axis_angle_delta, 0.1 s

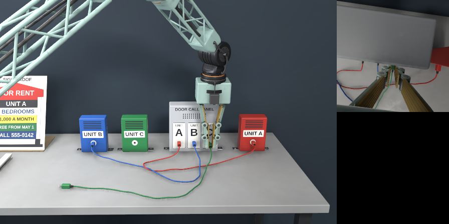R 957 -171 61, 4 3 -100, 56 -83 0, 13. Base. Camera -195 -757 584, 79 53 -30, 56 -83 0

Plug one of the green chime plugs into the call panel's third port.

position: 0.4 0.3 0.0; gripper: 0.0
